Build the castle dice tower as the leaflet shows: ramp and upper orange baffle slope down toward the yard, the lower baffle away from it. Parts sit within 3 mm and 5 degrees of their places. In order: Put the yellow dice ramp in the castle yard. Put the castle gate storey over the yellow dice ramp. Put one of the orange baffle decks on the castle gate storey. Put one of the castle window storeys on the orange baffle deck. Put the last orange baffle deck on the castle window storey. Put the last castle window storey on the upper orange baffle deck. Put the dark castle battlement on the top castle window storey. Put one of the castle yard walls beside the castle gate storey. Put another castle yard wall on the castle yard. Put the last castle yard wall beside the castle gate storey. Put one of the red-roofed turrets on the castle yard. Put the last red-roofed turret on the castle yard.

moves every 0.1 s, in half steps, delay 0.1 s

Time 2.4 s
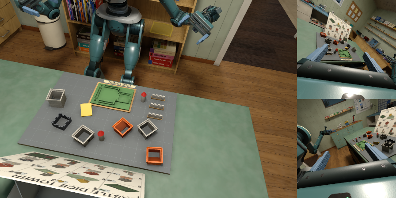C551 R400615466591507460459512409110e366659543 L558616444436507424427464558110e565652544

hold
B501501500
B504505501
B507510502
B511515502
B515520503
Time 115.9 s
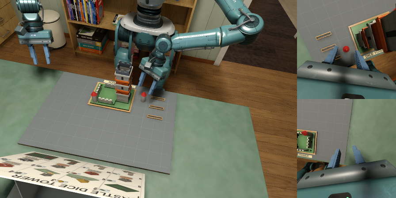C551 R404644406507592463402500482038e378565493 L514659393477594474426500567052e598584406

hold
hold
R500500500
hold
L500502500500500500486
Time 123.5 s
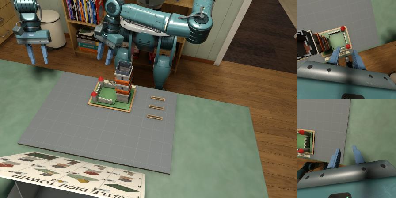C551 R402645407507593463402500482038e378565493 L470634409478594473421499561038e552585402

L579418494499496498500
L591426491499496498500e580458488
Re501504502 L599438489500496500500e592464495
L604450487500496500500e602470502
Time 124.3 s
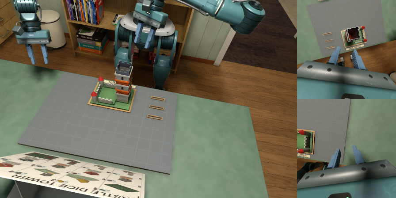C551 R402645407507593463402500482038e378565493 L509609404479593471418499557038e589571401

L614504470499496498540
L612512469499496498540
L609522465500496500540
L606532464500496500540
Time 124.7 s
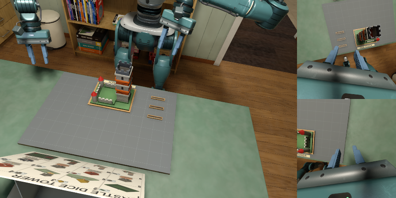C551 R402645407507593463402500482038e378565493 L533610398480593470416499555054e615572414

L603544461499494498540
L596554458498494499540
L586566457498496501534
L575576458500496500500
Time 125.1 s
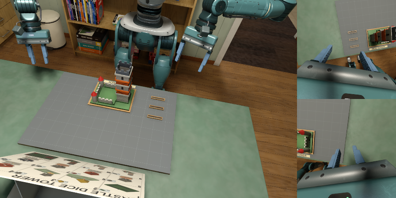C551 R402645407507593463402500482038e378565494 L553620390481593469414500552090e632573432

L563584459
L548586464498496499500
L534578472
L518560482
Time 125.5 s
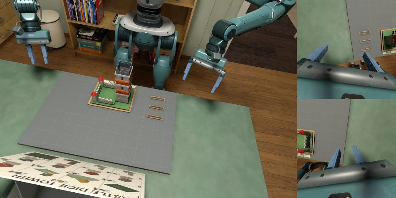C551 R402645407507593463402500482038e378565493 L565637382482593468413500550110e637575441

L507540488500498500500
L502520493
L501508498
hold
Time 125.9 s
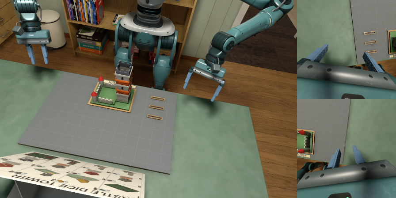C551 R402645407507593463402500482038e378565493 L567645380482593468413500549110e636577440

hold
hold
hold
hold
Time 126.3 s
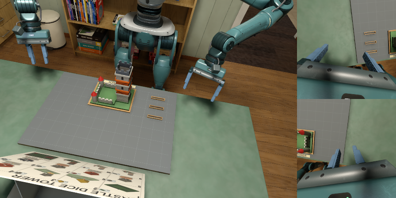C551 R402645407507593463402500482038e378565493 L567645380482593468413500549110e636577440

hold
hold
hold
hold
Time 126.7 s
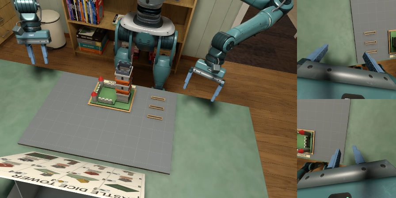C551 R402645407507593463402500482038e378565493 L567645380482593468413500549110e636577440

done
